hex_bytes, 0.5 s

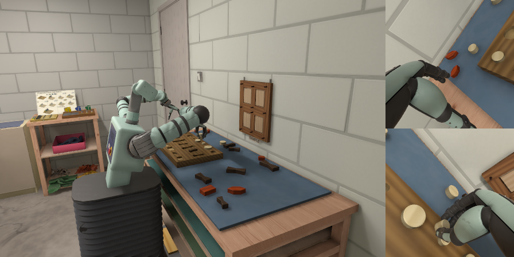R 40 478 1521, 0 100 0, 91 0 41, 10, tips 13 27 104, 18 51 105, 3 49 104. L -149 424 1857, 0 100 -1, -99 0 -15, 81, tips 13 10 103, 18 -89 104, 3 -90 105. Base. Camera 568, -1 27 96, 100 3 0

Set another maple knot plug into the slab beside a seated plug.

8057FE7FE800800800FFF8018127F78008008008008008007FB8048018008008000008008008008008008008008008007F4D73812
